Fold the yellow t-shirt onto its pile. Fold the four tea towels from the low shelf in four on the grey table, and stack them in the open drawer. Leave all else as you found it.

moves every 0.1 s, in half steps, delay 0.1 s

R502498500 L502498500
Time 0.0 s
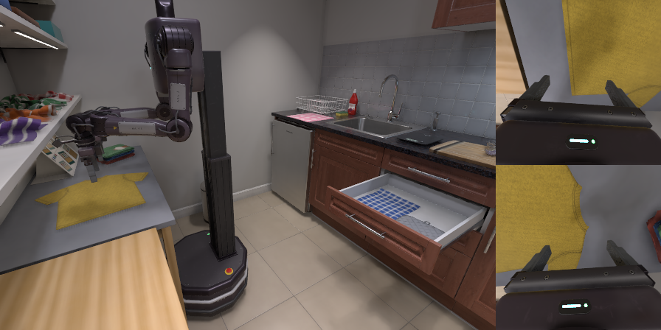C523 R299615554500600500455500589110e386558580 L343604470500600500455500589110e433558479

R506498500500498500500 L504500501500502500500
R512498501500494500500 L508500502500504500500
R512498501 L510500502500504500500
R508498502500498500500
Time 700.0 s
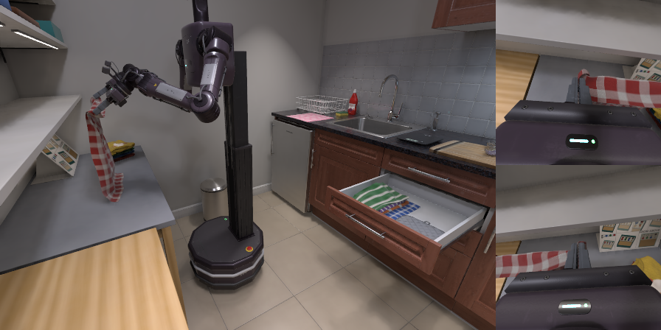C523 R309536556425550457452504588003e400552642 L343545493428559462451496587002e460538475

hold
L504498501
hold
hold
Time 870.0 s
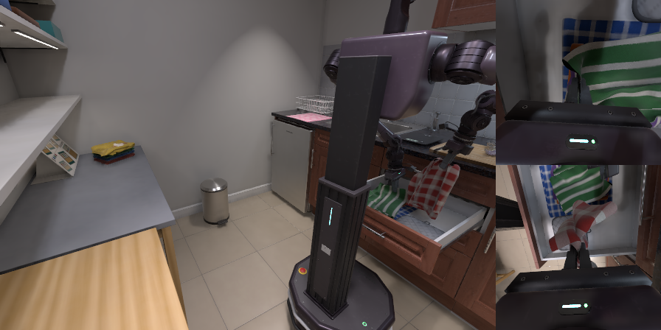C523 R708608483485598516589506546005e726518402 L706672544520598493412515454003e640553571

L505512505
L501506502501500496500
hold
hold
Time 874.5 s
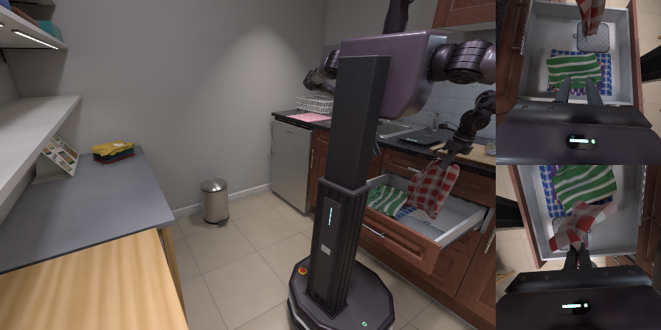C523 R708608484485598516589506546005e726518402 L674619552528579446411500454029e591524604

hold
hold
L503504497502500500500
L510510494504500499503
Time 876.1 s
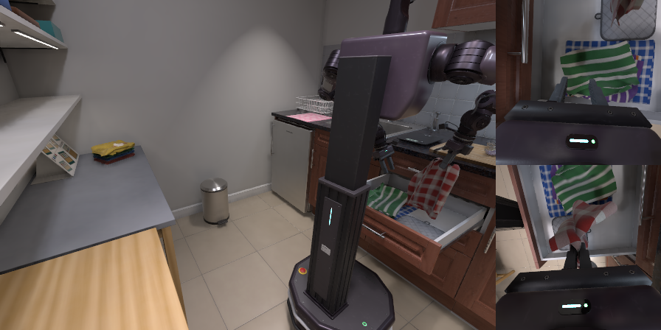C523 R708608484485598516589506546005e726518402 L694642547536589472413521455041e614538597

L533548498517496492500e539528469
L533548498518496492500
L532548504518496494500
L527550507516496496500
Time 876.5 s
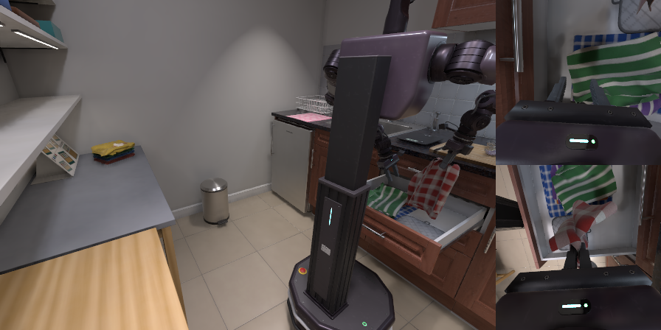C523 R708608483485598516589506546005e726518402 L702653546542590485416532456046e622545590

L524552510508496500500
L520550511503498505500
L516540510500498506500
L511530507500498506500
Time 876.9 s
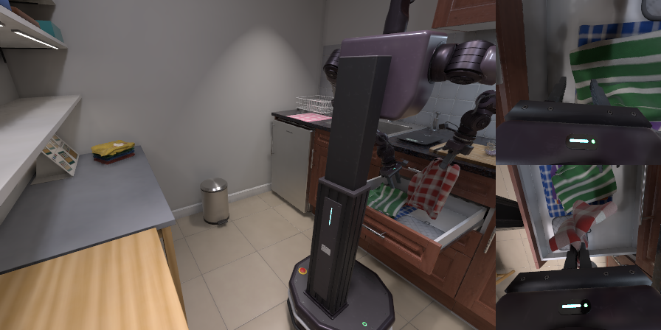C523 R708608483485598516589506546005e726518402 L708665548542591493417535457046e629552581

L503522503
L500518500501500502497
L498520501501500502497
L498520500
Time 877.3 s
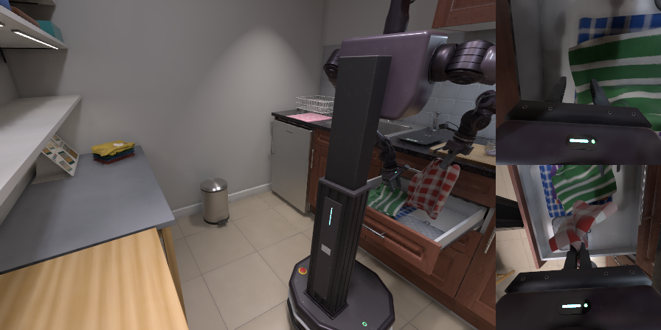C523 R708608483485598516589506546005e726518402 L710671549538592493416532456046e632554575

L498516501
L500512502501500502500
L500508500
hold
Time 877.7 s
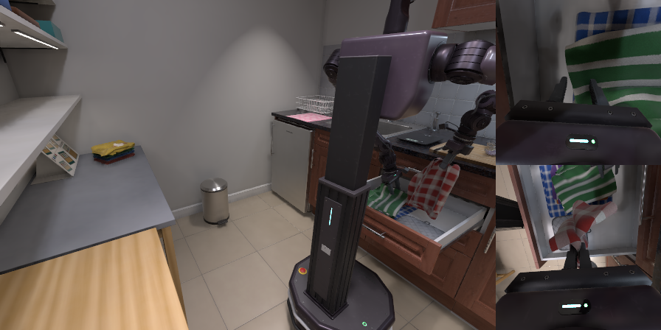C523 R708608483485598516589506546005e726518402 L710675550537593494415531456043e634556571

hold
hold
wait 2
L494502500500500500494
L490504498500500500490
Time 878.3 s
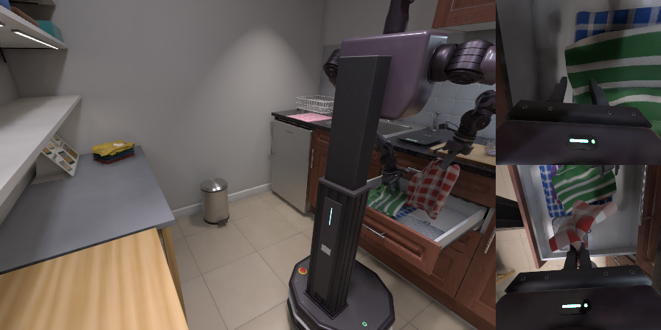C523 R708608483485598516589506546005e726518402 L710676549537593494415531456043e635557571

L489504495498500500490
L489502495498500501490
L488502497500500502490
L489500495500500500490
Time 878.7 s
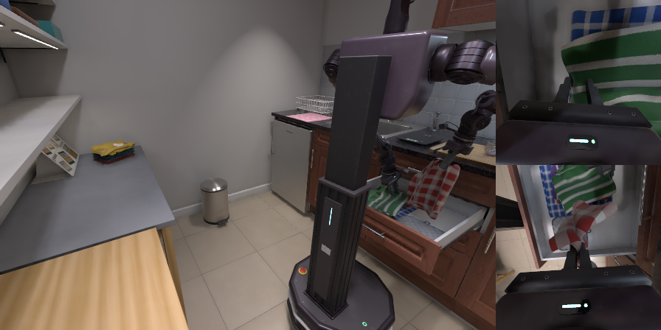C523 R708608483485598516589506546005e726518402 L709677548536593493415530456029e634557571

L488500497500500500490
L490500498500500500490
L491498496500500500493
L493496496500500500495
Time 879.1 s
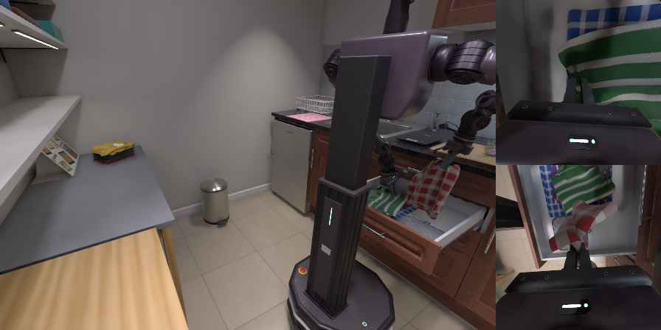C523 R708608483485598516589506546005e726518402 L707677548536593493415529456009e633557571

hold
L498498500
hold
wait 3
L496492499
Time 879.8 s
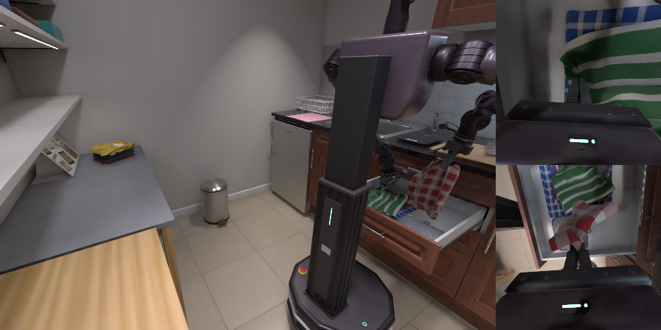C523 R708608483485598516589506546005e726518402 L706677547536593493415529456002e632557572

L492484498e503490511
L490478498500500502500
L491476496497500503500
L490474498
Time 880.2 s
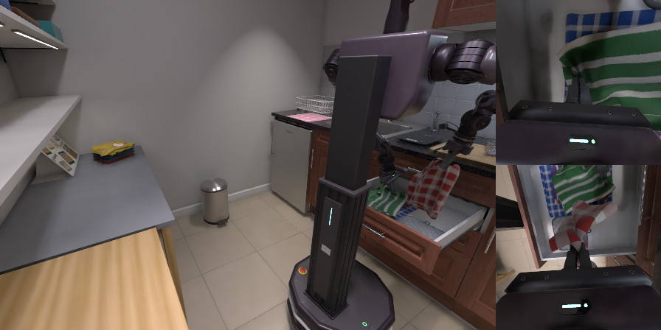C523 R708608483485598516589506546005e726518402 L705674546535594493415528456002e632555575

L490472498500500502500
L489472495
L491472496500500502500
L489472495497500503500
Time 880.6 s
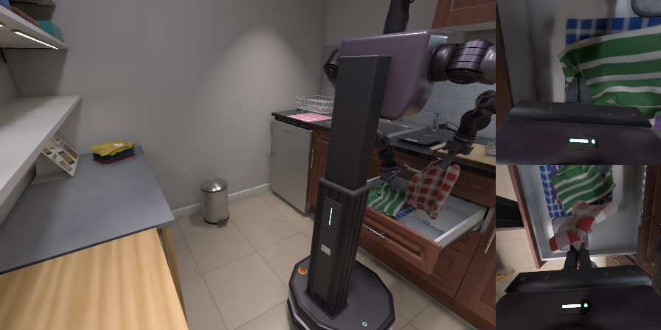C523 R708608483485598516589506546005e726518402 L703668546533594492414527456002e630553579

L490474498
L492480498500500502500
L494486499
L496492499
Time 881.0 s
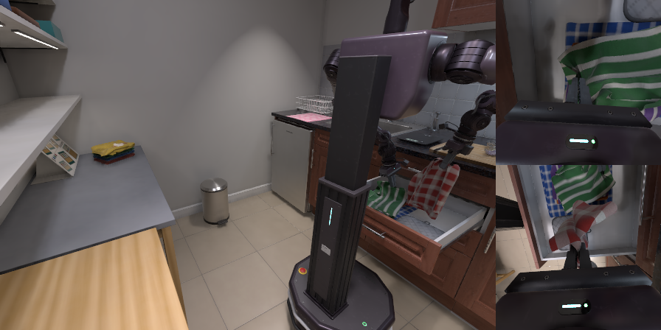C523 R708608483485598516589506546005e726518402 L702663545531595491414524455002e628550582

hold
L498498500
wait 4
L495494497
L491486494498500501500
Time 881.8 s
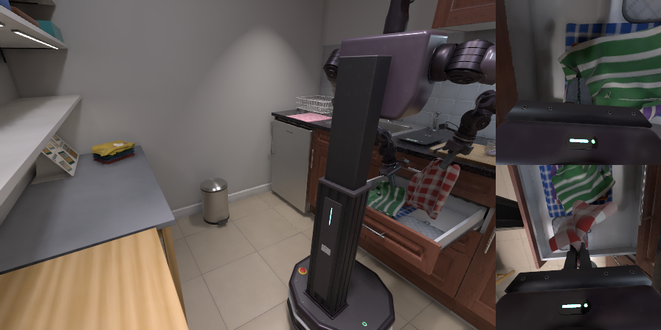C523 R708608483485598516589506546005e726518402 L701662545531595491414524455002e628550583

L488478491497500503500
L486472488499500504500
L484466483499500504500
L482460483497500505500e500484515
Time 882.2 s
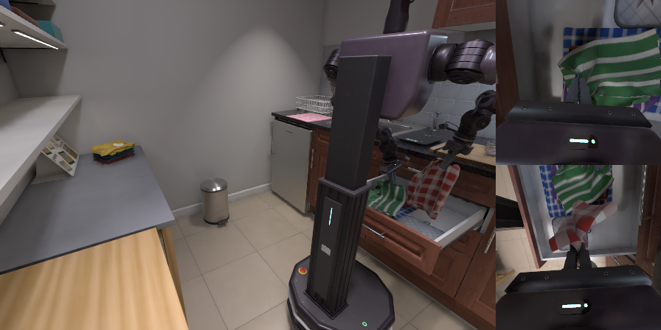C523 R708608483485598516589506546005e726518402 L699657542529595490413522455002e627548585

L480456482497500505500e500480516
L480454481496500507500
L480452481496500507500
L482450483497500505500
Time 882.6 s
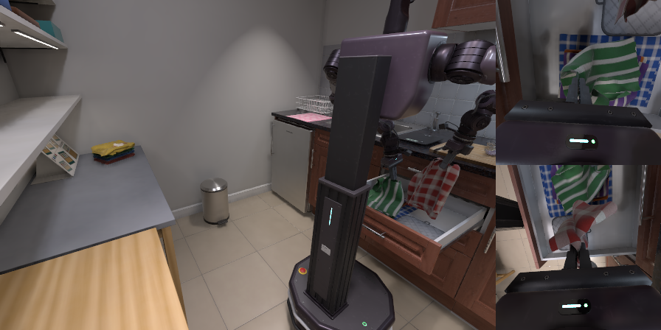C523 R708608483485598516589506546005e726518402 L695647538525596488413517454002e626545588

L481450485497500505500
L483450485497500505500
L485450486497500505500
L483448485495502505500
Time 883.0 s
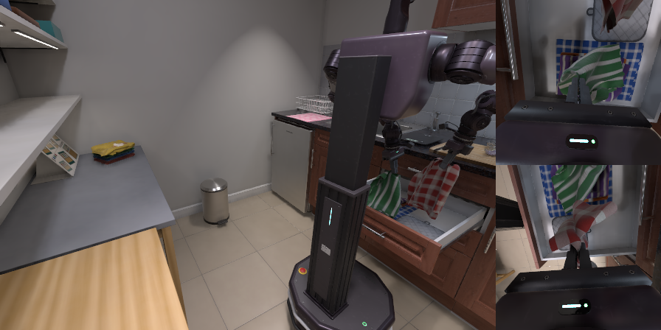C523 R708608483485598516589506546005e726518402 L692636534521597485412512454002e625542591

L485446486495502503500
L485448486495500503500
L485448488495500503500e503478511
L486446490495500503500
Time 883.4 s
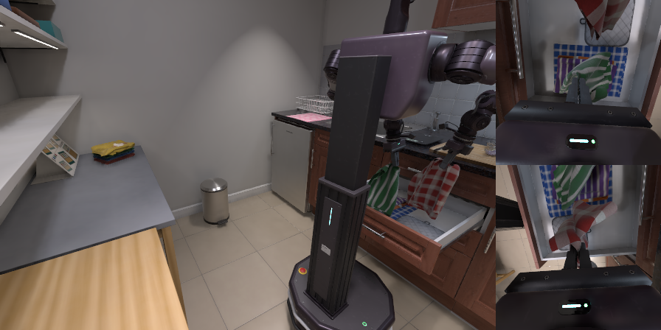C523 R708608483485598516589506546005e726518402 L689625531518596481412508454002e624538594

L490446491495500505500
L492448492495500503500
L493448496496500501500
L496448501494500500500
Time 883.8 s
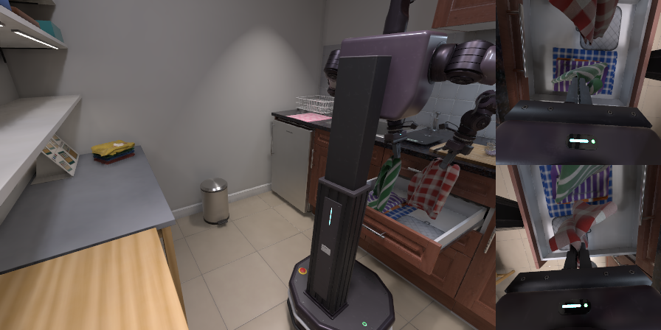C523 R708608483485598516589506546005e726518402 L687613529517596478412505454002e624534596

L497448503494502499500
L496450509495502497500
L494450515493500496500
L491450518493500496500
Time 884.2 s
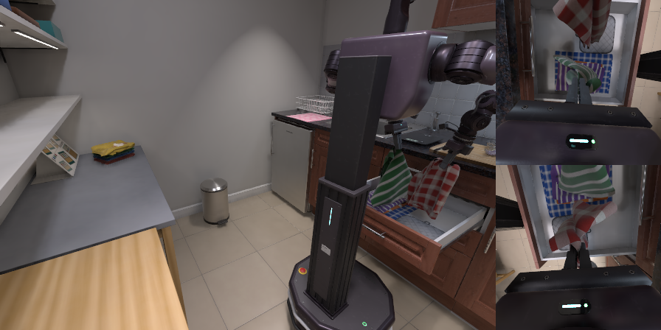C523 R708608483485598516589506546005e726518402 L687602531518595474411504454002e622529599

L493452521495500497500
L494454523495500497500
L494458523495500497500
L494464523495500497500e474476512
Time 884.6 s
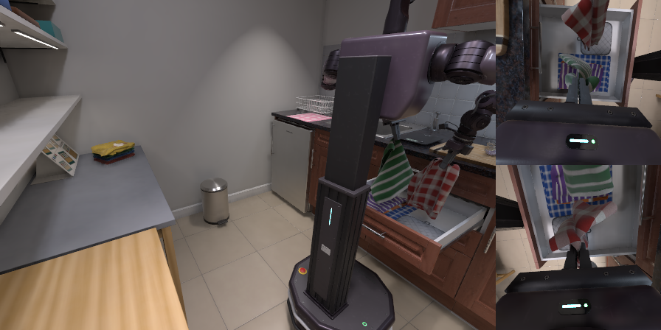C523 R708608483485598516589506546005e726518402 L685591536521593470412505454002e615524602

L497470520497502497500
L498474518497500497500
L497482512
L498486508498500500500
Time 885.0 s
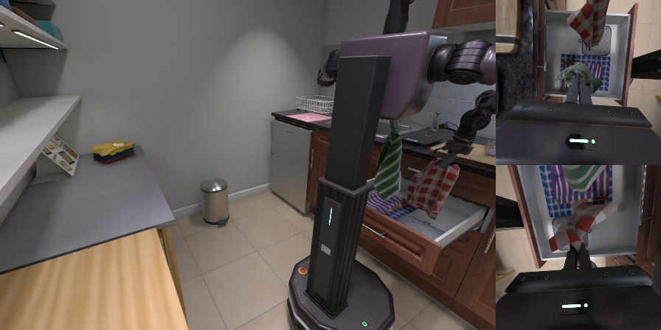C523 R708608483485598516589506546005e726518402 L685585540523592467412505453002e609520605

L499492504
hold
hold
hold
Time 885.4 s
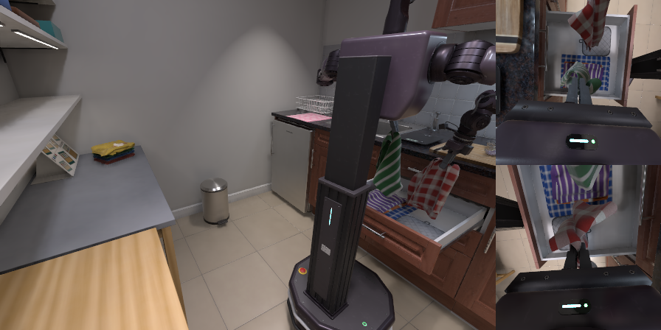C523 R708608483485598516589506546005e726518402 L685584541523591466412505454002e608519605

L496498499
R498494500e503494505 L496492499e500494500
R498480500e503482505 L498480500e500480500
R498464500e501468502 L498466500e500466500
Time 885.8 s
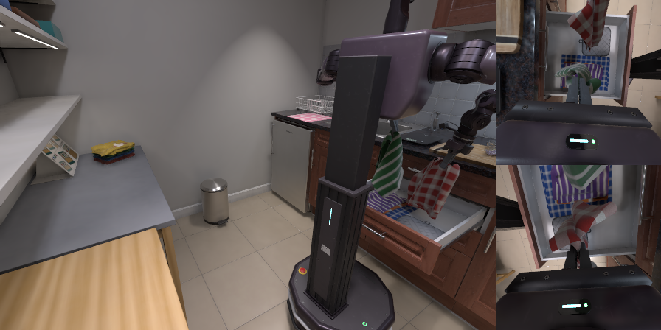C523 R708607484485598516589506546005e726518402 L685582541523591466412505454002e608519605

R496454499e501458502 L496454499e502458500
R496448499e501456502 L496448499e502456500
R498450500e501458502 L498450500e502456500
R498454500e501458502 L498454500e502456500
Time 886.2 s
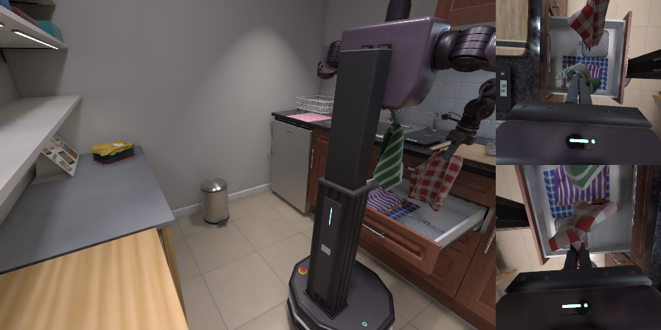C523 R708597484485598516589506546005e726509402 L685572541523591466412505454002e608510605

R498456500e503458505 L498456500e502458500
R496460499e503462505 L498460500e500462500
R496462499e501464502 L498462500e500462500
R498470500e501464504 L498470500e500464498
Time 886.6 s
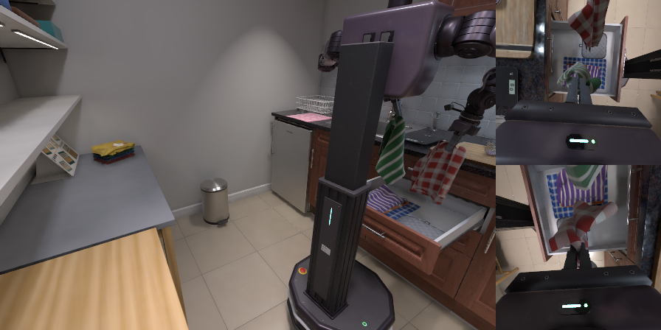C523 R708587484485598516589506546005e726499402 L685563541523591466412505454002e608501605

R498484500e503476505 L496484499e500478498
hold
hold
hold
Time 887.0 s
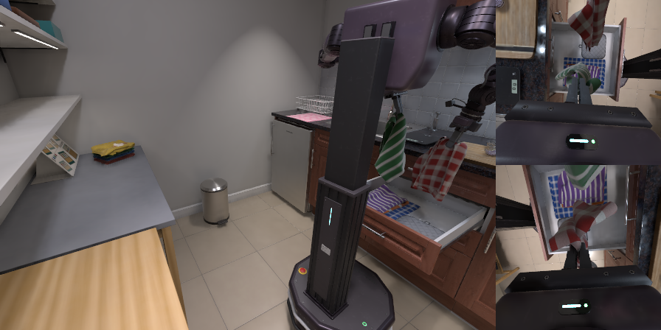C523 R708585484485598516589506546005e726494402 L685560541523591466411505454002e608496605

hold
hold
hold
hold
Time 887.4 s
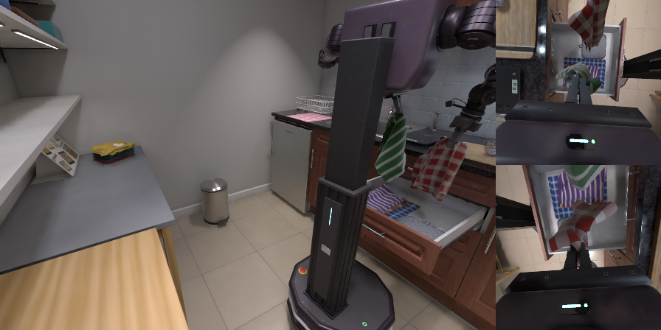C523 R708585484485598516589506546005e726494402 L685560541523591466412505454002e608496605

hold
hold
hold
hold
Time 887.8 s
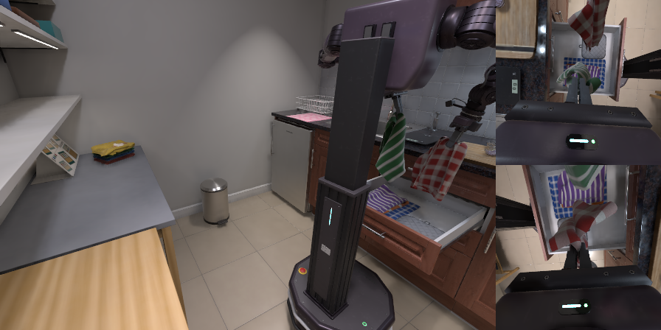C523 R708585484485598516589506546005e726494402 L685560541523591466412505454002e608496605

hold
hold
hold
hold
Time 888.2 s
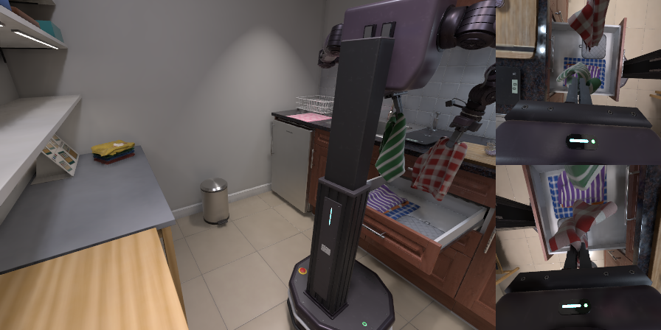C523 R708585484485598516589506546005e726494402 L685560541523591466412505454002e608496605

hold
hold
hold
hold
hold
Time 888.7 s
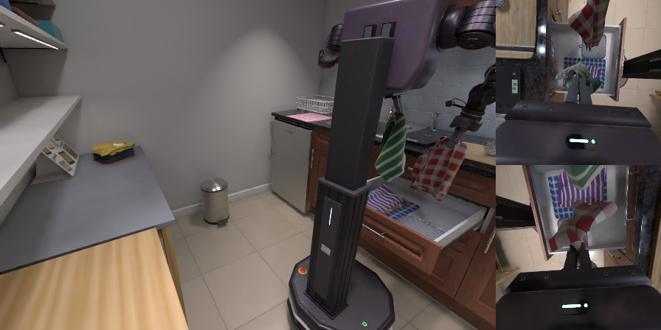C523 R708585484485598516589506546005e726494402 L685560541523591466412505454002e608496605

hold
hold
hold
hold
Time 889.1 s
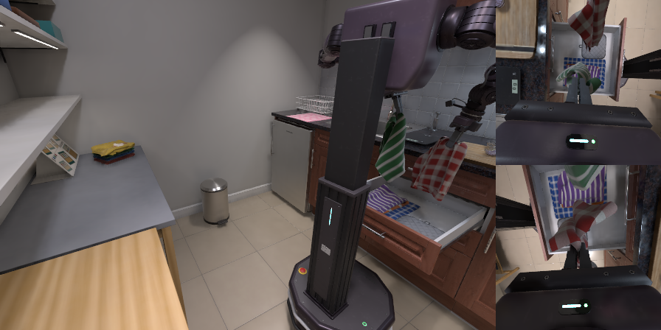C523 R708585484485598516589506546005e726494402 L685560541523591466412505454002e608496605

hold
hold
R500488498502500499500 L497486505499500498500
R505476497504500499500 L495474511495502495500
R505468495506500501500 L492464515494502492500
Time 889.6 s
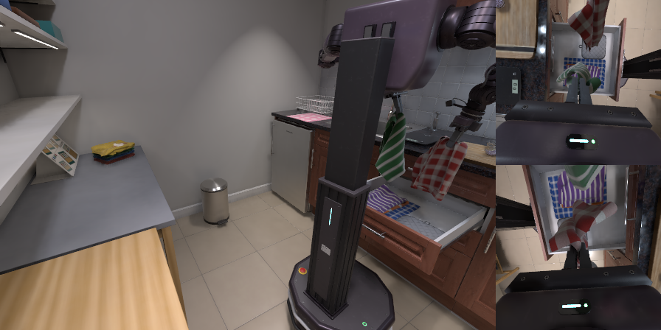C523 R708584484486598517589505546005e725494402 L685559541523591466412505454002e607495605

R505464495506500501500 L492458516492500490500
R507466496506500501500 L492460516492500492500
R507470496506500501500 L494466515493502494500
R503484497 L498480508
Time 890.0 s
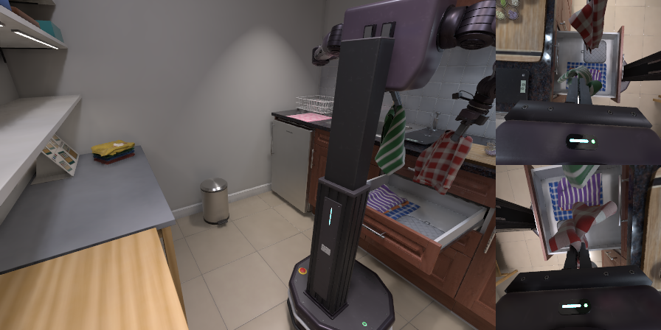C523 R710577483485597521589503546005e723490397 L684551545529587461412508454002e599492606

R500494500 L498494500499500498500
hold
hold
hold
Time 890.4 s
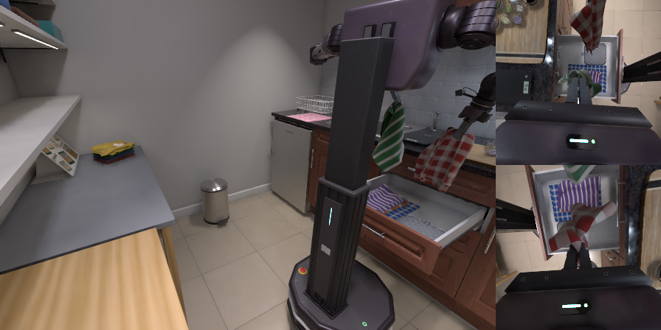C523 R711574483485596523589503546005e722489395 L684548546530586459412509454002e596491607

hold
R496500499
R496500499 L496498499
hold
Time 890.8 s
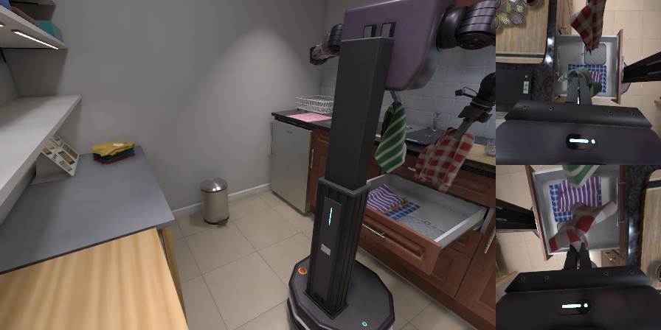C523 R711575483485596523589503546005e722489395 L684548546530586459412509454002e596491607

hold
hold
B499500499
B496502492
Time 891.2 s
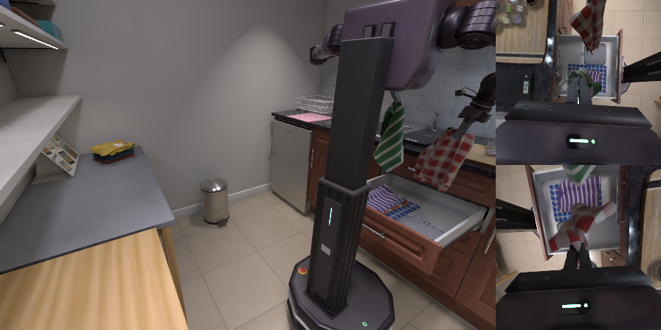C523 R711575483485596523589503546005e722489395 L683548546530586459412509454002e596491607

B490504480
L494498499500500500500 B484507468
B479510457
B474512447
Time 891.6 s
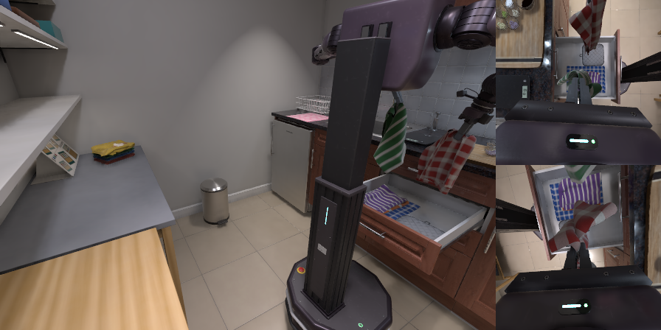C523 R707575477486596523591504541005e713489388 L684549541528586457409509459002e599491607

B470514439
B467516433
B465517428
B464517426
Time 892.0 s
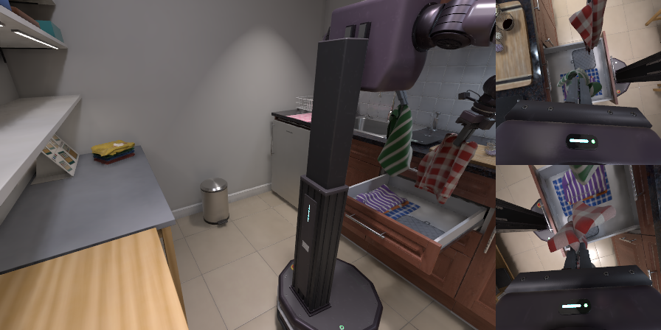C523 R691575457490596526597503524005e681489370 L679548525519586453403509477002e609491606

B465518426
B466518428
B467516432
B470514438
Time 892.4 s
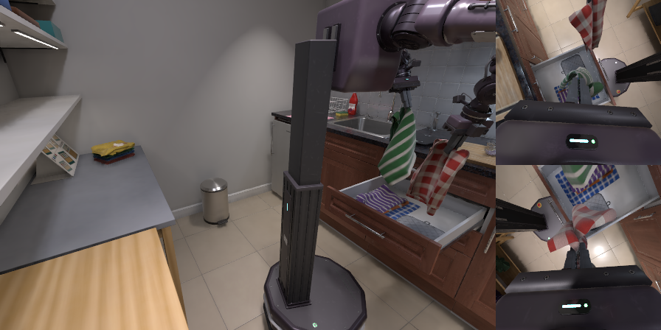C523 R667575439497596527600503501005e637489356 L671548508508586450400509500002e621491602

B474512445
B478510454
B483508465
B488505477
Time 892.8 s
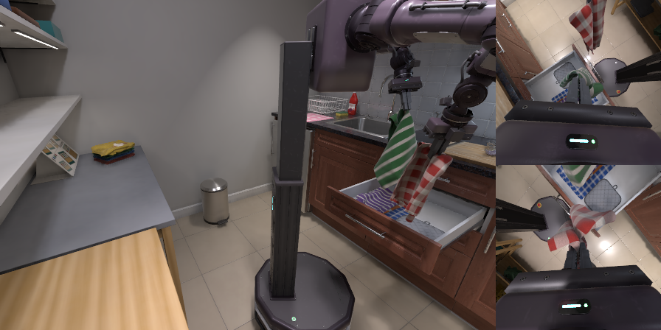C523 R646575429502596527599503484005e603489353 L663548496499586449402509517002e630491597

B495502489
B498500496
B497499493
B493499484
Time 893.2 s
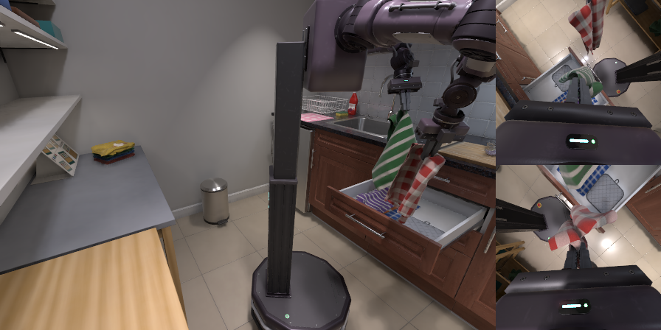C523 R641575427503596527598503479005e594489353 L660548493497586449403509521002e632491595

B489499476
B485498469
L490496499 B481498462
B478498456
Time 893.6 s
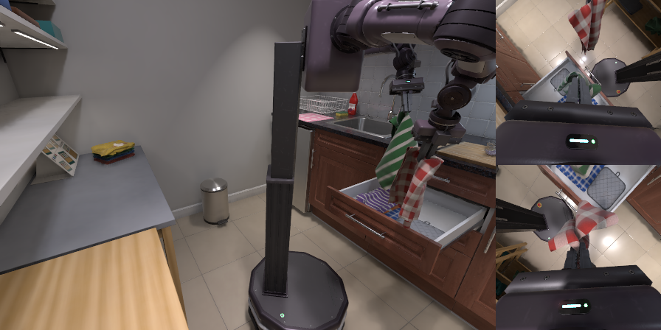C523 R633575422504596527596503473005e580489350 L657548486493586450404509528002e635491590

B476498450
B474498444
B472497439
B470497434
